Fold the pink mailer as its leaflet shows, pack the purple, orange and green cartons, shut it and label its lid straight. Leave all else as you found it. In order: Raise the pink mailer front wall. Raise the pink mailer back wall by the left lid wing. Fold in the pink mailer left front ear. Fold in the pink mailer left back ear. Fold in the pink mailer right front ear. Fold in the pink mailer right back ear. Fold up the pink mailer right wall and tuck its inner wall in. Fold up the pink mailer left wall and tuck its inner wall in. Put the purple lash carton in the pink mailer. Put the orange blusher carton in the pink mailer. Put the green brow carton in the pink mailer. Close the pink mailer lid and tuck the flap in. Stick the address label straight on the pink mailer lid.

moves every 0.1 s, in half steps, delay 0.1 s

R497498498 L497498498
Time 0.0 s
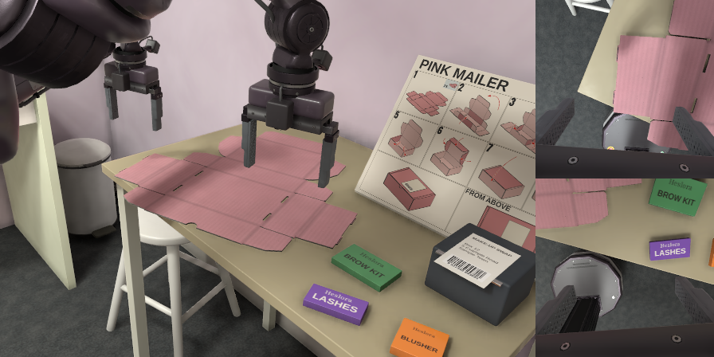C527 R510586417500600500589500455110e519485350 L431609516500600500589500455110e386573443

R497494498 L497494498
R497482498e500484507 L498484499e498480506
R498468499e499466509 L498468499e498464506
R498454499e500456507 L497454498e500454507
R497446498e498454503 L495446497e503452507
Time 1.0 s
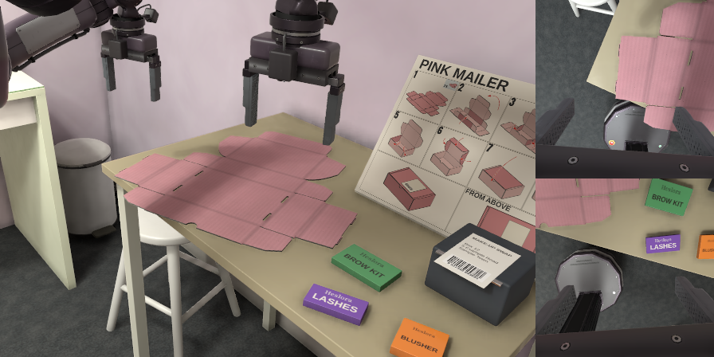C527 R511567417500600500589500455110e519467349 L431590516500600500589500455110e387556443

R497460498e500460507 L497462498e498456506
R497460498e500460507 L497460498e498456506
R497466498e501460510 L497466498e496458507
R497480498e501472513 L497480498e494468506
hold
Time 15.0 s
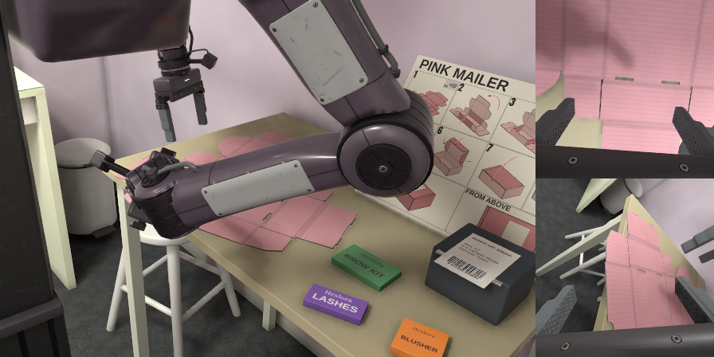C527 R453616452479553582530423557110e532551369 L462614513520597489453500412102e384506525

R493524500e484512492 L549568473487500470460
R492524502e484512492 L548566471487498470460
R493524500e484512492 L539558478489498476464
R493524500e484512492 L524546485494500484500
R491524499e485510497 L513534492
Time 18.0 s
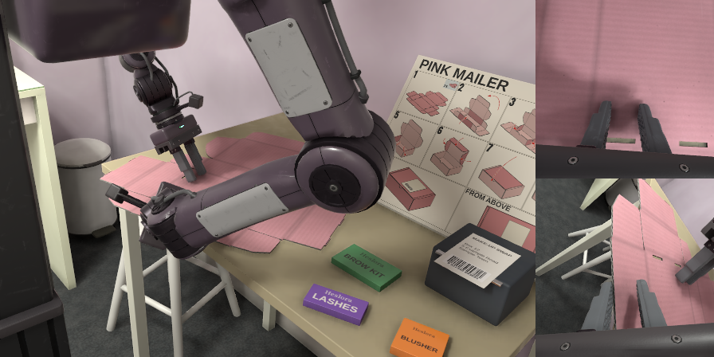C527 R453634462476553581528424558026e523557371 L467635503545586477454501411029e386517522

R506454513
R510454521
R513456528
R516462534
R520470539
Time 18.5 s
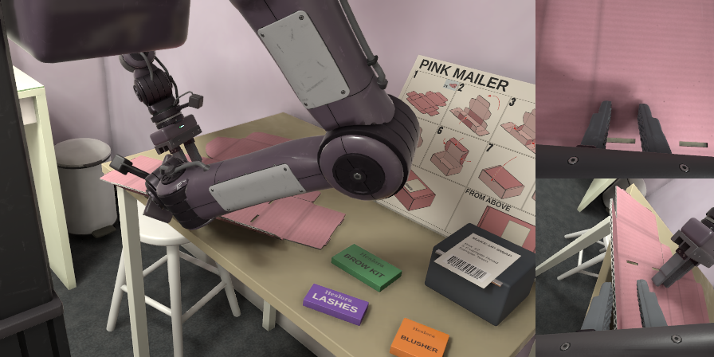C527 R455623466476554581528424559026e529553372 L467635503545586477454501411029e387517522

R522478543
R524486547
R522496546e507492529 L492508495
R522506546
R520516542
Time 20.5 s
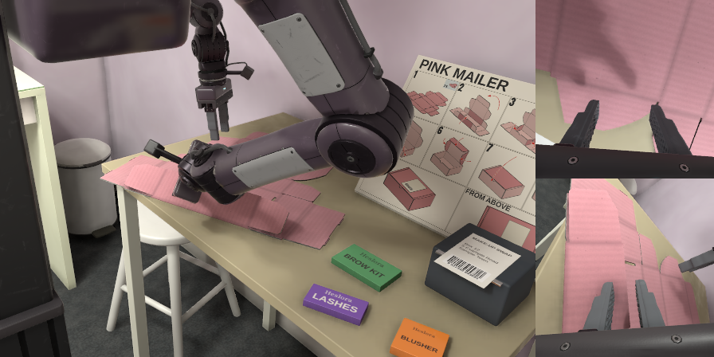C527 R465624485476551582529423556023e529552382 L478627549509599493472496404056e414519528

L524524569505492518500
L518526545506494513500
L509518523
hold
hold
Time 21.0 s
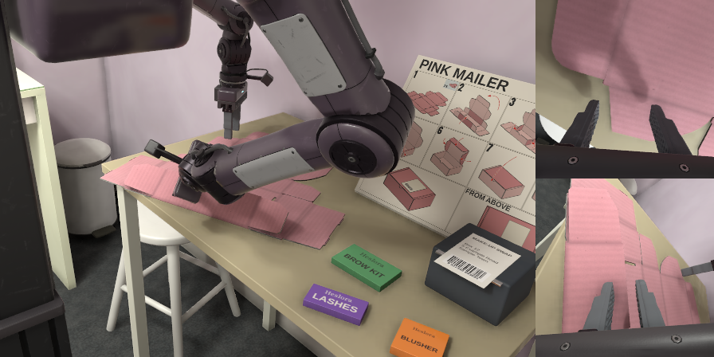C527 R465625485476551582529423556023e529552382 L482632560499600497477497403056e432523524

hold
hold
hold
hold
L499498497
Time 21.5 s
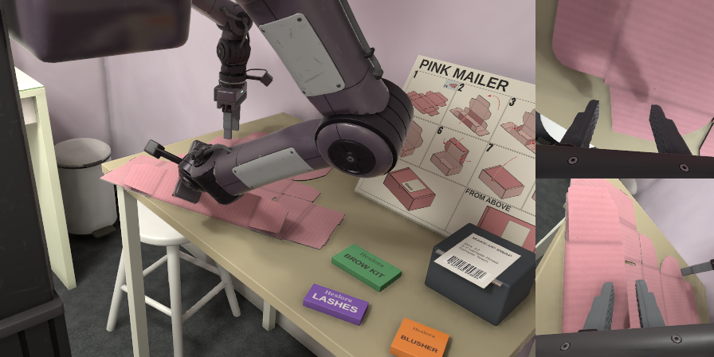C527 R465625485476551582529423556023e529552382 L482632560499600497477497403056e432523524

hold
L499500497499500502500
L499506497
L501512496
L497520493497500501500
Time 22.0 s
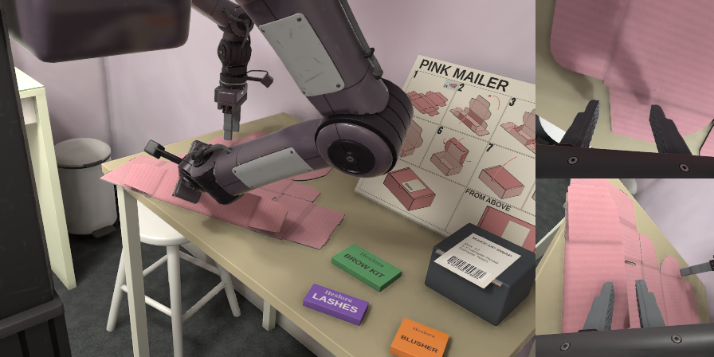C527 R465625485476551583529423556024e529552382 L482633560499600496477496403056e434523524

L497520491
L496514488497500501500
L497506483
L495504478
L496504473
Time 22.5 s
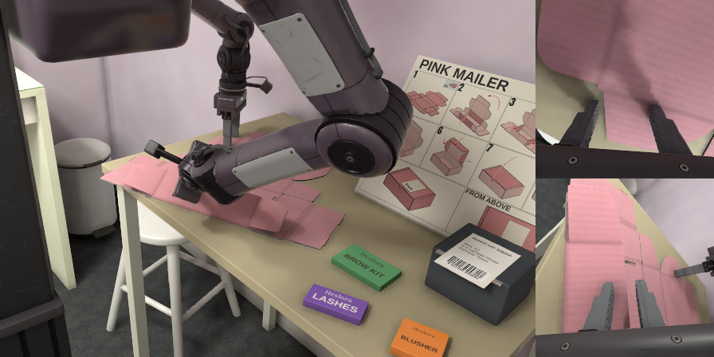C527 R465625485476551582529423556023e529552382 L482636558499600495477495403056e435525522

hold
L497500483495502497500
L498492484489500488500
L497482486483494479500
L497472486480488475500
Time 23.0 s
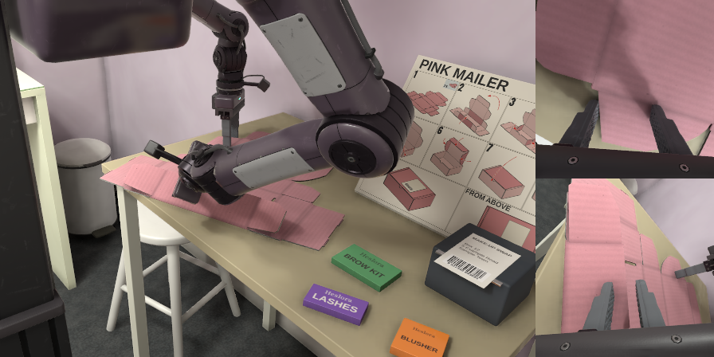C527 R464625485476552582529423557024e529552382 L482635556508599490479492403057e428525524

L498468484479484477500
L499468483477480480500
L501464484478478486500
L499460483479480491500
L496456481481486497500
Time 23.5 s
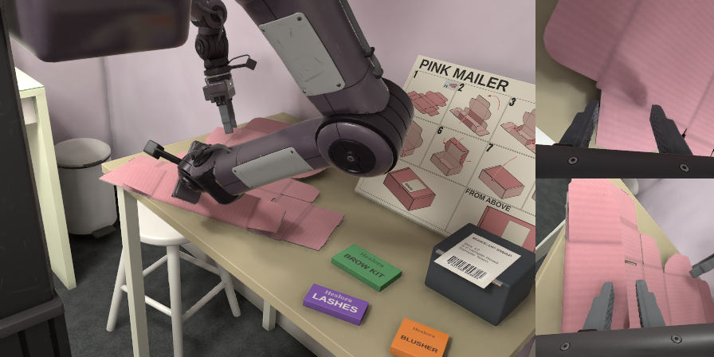C527 R464625485476552582529423557024e529552382 L483626555526594478493479402057e418523526

L494452477484492499500
L492450473487498501500
L488450471490500501500e477476509
L486448467493502500500
L482446462493504500500
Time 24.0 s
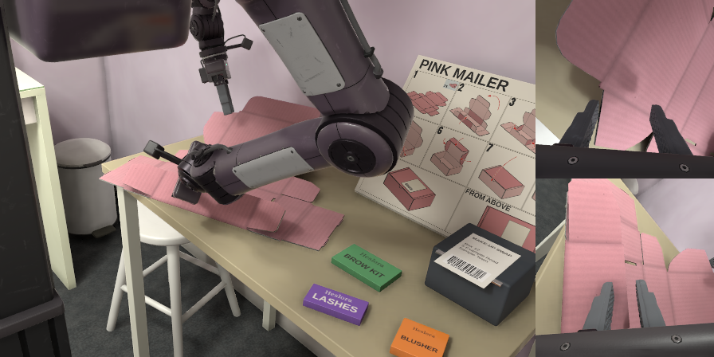C527 R464625485476552582529423557024e529552382 L481613552529591471497470405057e411518528

L479444455496506499500
L477444451497506498500
L475446450499508497500
L473450446502510497500
L470452440506512494500
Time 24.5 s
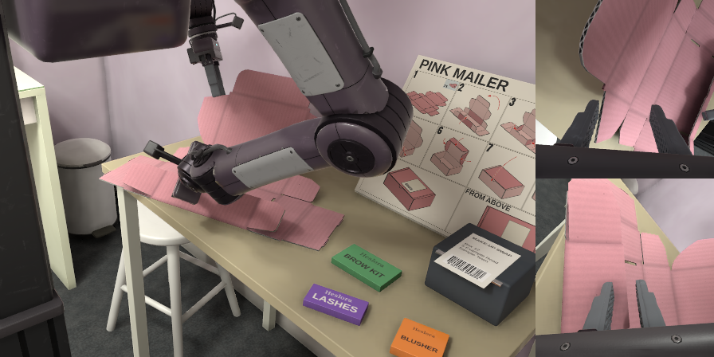C527 R464625485476552582529423557024e529552382 L475599541529590469491470405056e397511528

L467458433511512491500
L464466428515514488500
L460476423522516488500
L459486420529516485500
L460494419528516483500
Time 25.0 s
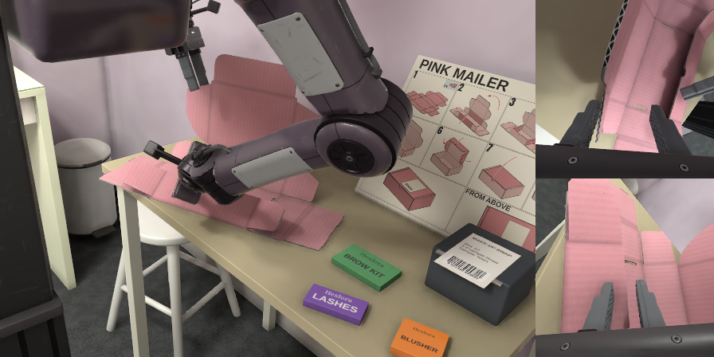C527 R464625485476552582529423557024e529552382 L465590523534592480477487404056e377498522

L460502419525514483500
L462508420525512483500
L465512426524512482500e475460469
L472512441519510486500
L483506465511506491500
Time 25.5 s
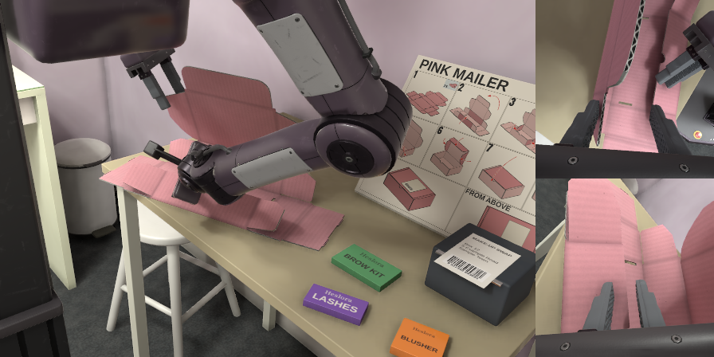C527 R464625485476552582529423557024e529552382 L454591501548588498465517408056e364481511

L502498501498504499500
L519492537488504504500
L531488561480504508500
L535488571473504511474
L533498570472506513500
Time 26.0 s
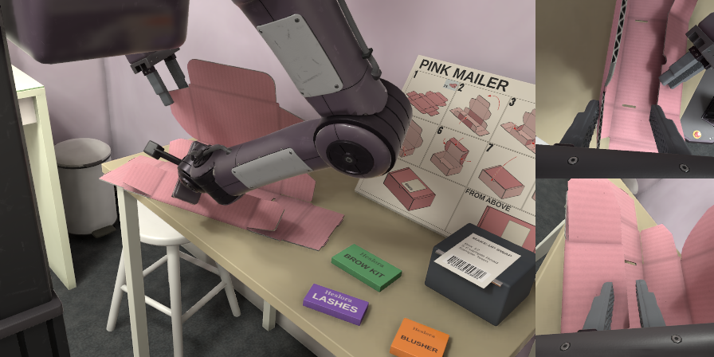C527 R464625485476552582529423557024e529552382 L459590512545588486461505408056e366486514

L529514565472506513500
L529528562472506513500
L525536553475506512500
L518544534482504510469
L508546517489502505500
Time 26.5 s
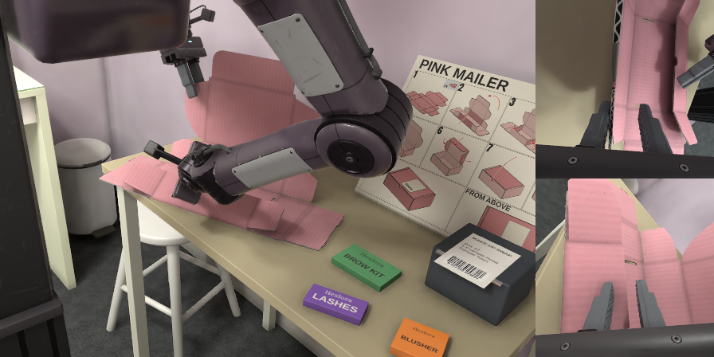C527 R464625485476552582529423557024e529552382 L466597527534586462457479412016e382504524

R502514494 L499542504495500504500
L497532498
hold
L498504499
hold
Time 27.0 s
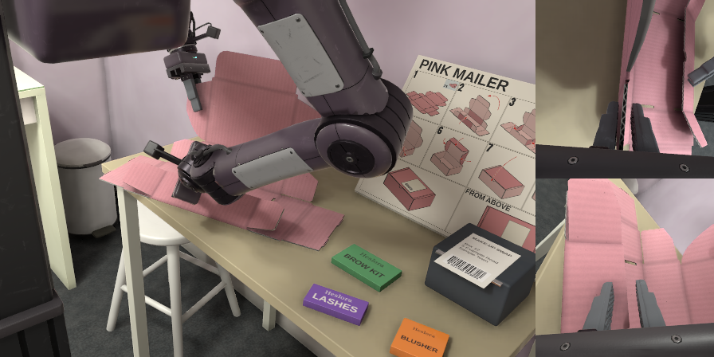C527 R464625485476552582529423557024e529552382 L466604528533586460457476413014e386508525

L499500497500502500486
hold
L499498497500500500500
hold
hold
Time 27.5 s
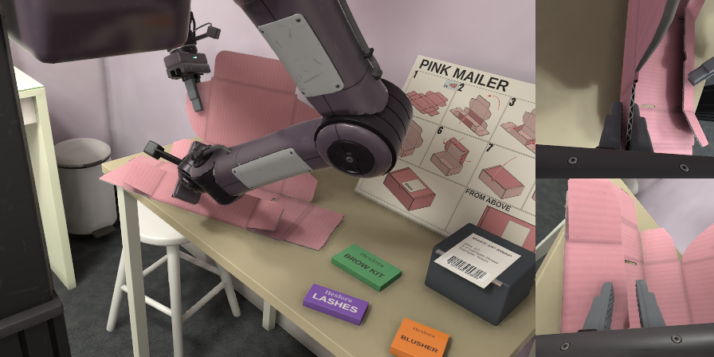C527 R464625485476552582529423557024e529552382 L467604528533586460457476413003e386508525

hold
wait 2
L494498484507500497500
L489494473516500494500
L484490463521502490500
L482490455525502488500
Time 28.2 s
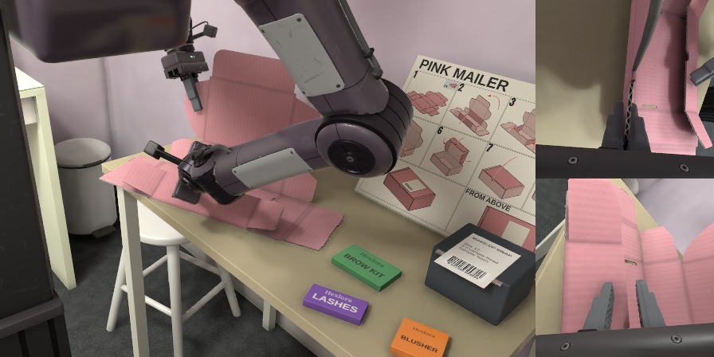C527 R464625485476552582529423557024e529552382 L466603526536587466456483411002e381505523

L480492451527502489500
L479494448527502489500
L481498449524502489500
L479502448524502489500
L479506448521502490500
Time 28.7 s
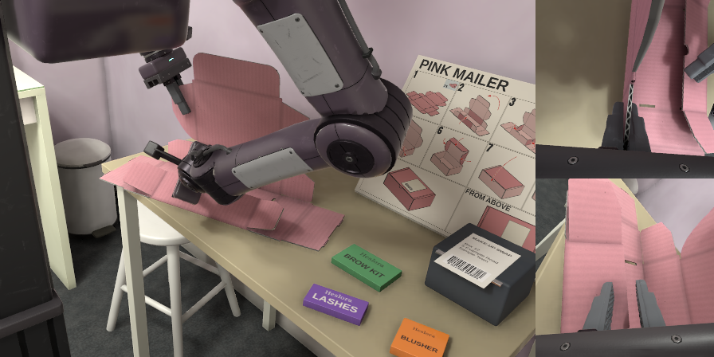C527 R465625485476552582529423557024e529552382 L460601514548587492456516412003e369490517

L478510450517502492500
L480514451514502493500
L481520452511502495500
L482528455500502500500
L485534461489502505500
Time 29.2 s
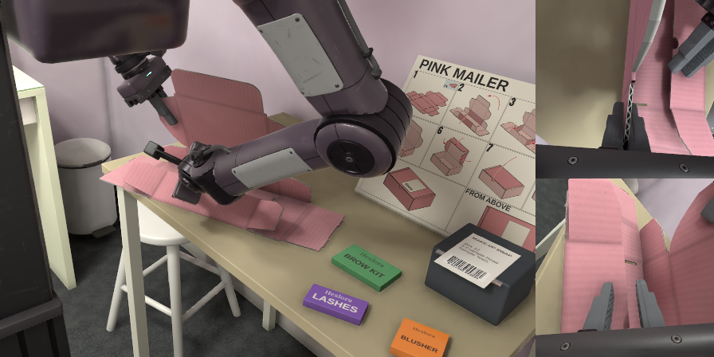C527 R464625485476552582529423557024e529552382 L454604503555583506458534416003e369490516

L490534475486500507500
L495530482486500507500
L496524488488502507500
L498520489
R498504492487500501500 L502516497486502507500
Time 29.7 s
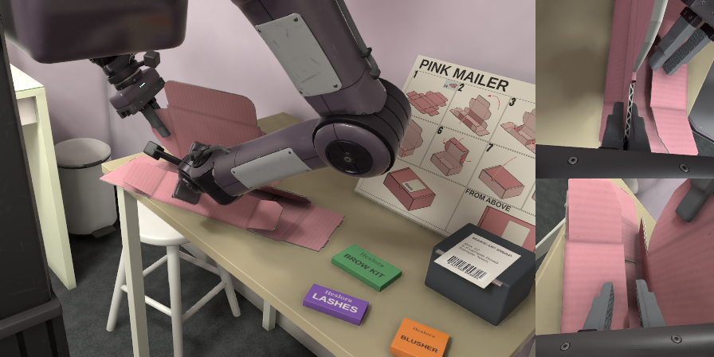C527 R464625485476552582529423557024e529552382 L452608500553585502458529414003e369492517

R496494488476502503500 L508508505483502508500
R494484480470502506500 L513498516483504508500
R493476474464504507500 L517488525483502508500
R497482465461504508500 L519484529483500508500
R503494456463504509500e514486500 L518482531482500510500
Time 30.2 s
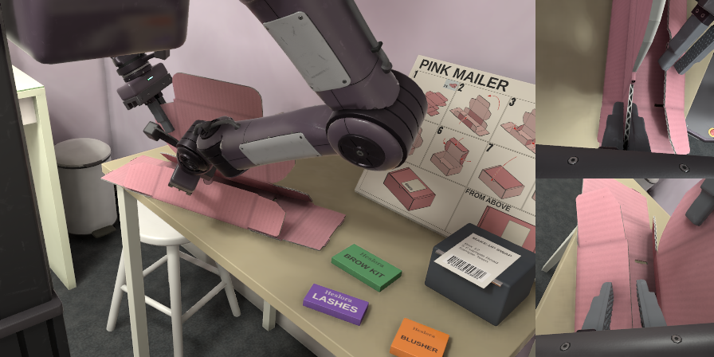C527 R463622481475567570533438571025e533549382 L455606504549587492455517412003e369491517

R513514451464504507500 L517484533481500511500
R522526455462504506500 L517488535479500510500
R529530464461504508500 L519492537478500512500
R533524472461504508500 L520496539475498512500
R536520474461504508500 L521502540472498513500
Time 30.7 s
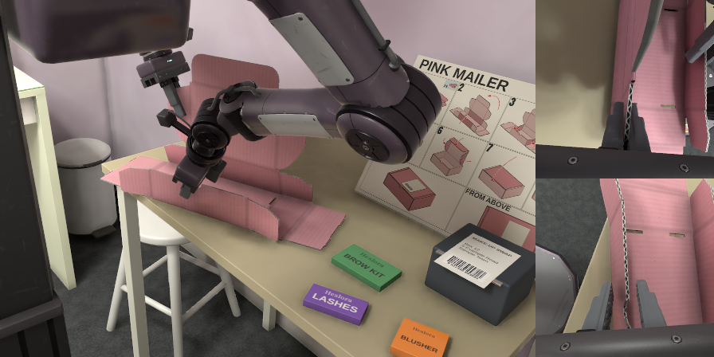C527 R468626471472585544540469586025e535547382 L459602513540588476454496411002e372495519

R538518475464504507500 L521504538471498515500
R531516478470504506500 L519506529478500512500e556542525
R523510484477504506500 L514506519483500508500e547528519
R512504489486502503500 L507502507e526522508
Le512512503
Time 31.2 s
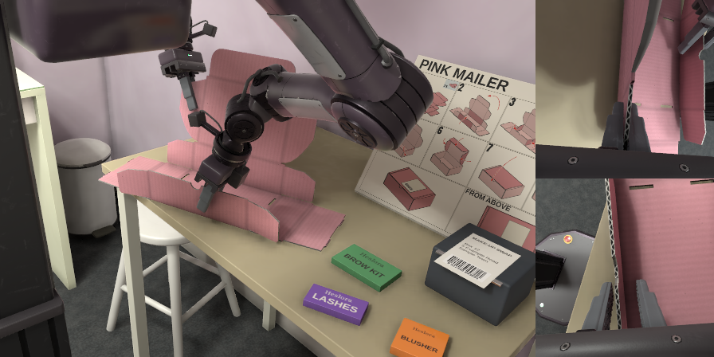C527 R477630465467592518545499589025e534546388 L464602523530584455457470415002e384506524

L499500494500500500500
R498500496501500498475 L499500497500500500523
L501500498
hold
hold
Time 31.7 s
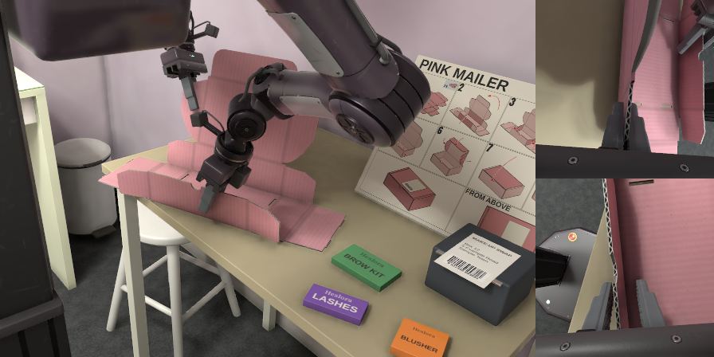C527 R477630465467593516545500589020e534546389 L464602523530584455457469415002e385507524

hold
hold
hold
hold
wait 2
L496498499
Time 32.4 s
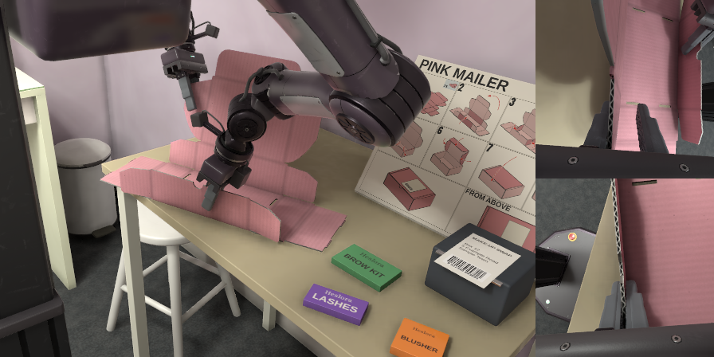C527 R477630465467593516545500589003e534546389 L464602523529584455457469415026e385507524

L480494508
L461490520
L443486532
L431484539
L439484534
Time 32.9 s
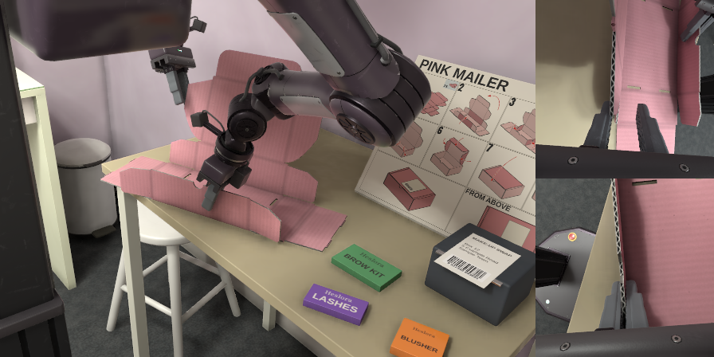C527 R477630465467593516545500589003e534546389 L455600529529584455457469415025e381504523

L455488525
L478494512
L494496501
hold
hold
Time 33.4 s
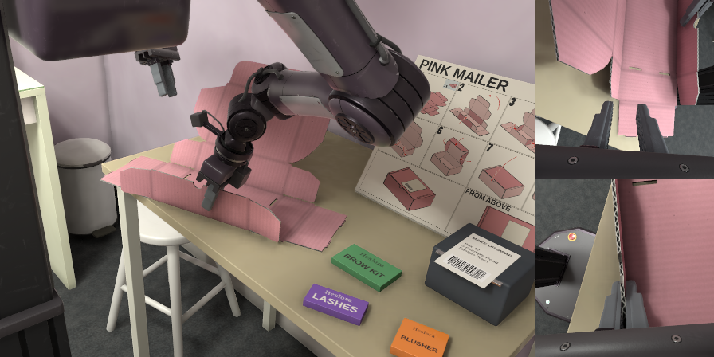C527 R477630465467593517545500589003e534546389 L447598534530584455457469415025e378500522

hold
hold
hold
L499500494
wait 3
L482498476506500499500
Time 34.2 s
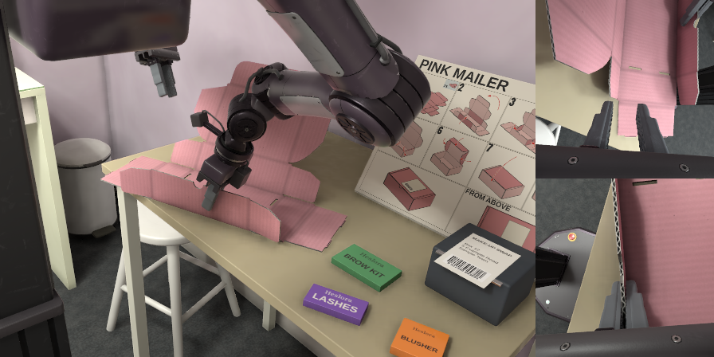C527 R477630465467593517545500589003e534546389 L447598534529584455457469415025e378500522

L463500454511500498523
L449512433516500498500
L446526419519500496500
L453542414520500494500
L462554415519500496500e485484486
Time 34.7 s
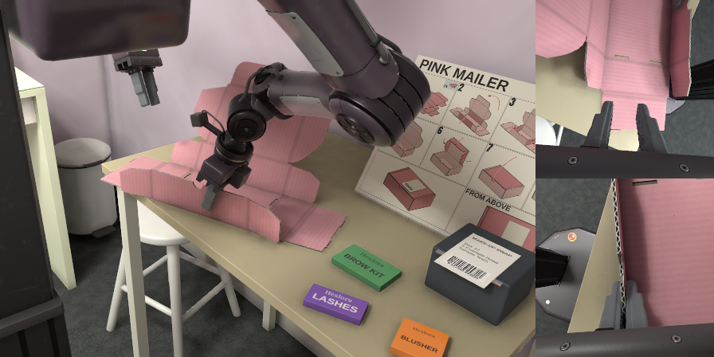C527 R477630465467593517545500589003e534546389 L437602521531588464456480412028e368488516

L466560418519500496500
L467560419520500494500
L462560415519500496500
L468556417519500496500
L491550427517500497500
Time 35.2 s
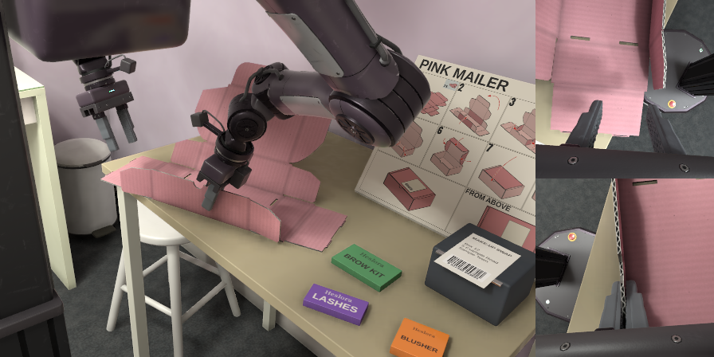C527 R477630465467593517545500589003e534546389 L427618498534592481456498410048e367487515

L519542438514500497500
L546530459
L561518480503500499484
L555508522500500500500
L539500554
